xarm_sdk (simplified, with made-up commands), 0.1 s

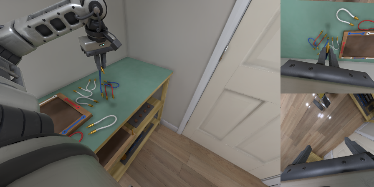R 300 -290 1054, 0 0 -100, 56 83 0, 110. L 350 426 1091, 4 26 -97, -98 20 2, 11. Base. Head 35 41. Camera 109 49 1300, 61 44 -66, 58 -81 0
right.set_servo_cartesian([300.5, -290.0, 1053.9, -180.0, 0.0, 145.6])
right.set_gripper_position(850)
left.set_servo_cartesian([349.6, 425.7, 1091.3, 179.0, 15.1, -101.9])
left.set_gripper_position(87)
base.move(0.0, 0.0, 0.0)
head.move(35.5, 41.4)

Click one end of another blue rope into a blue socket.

right.set_servo_cartesian([300.2, -289.9, 1054.1, -180.0, 0.0, 145.6])
left.set_servo_cartesian([348.3, 427.1, 1092.3, 179.8, 16.1, -99.7])
left.set_gripper_position(0)
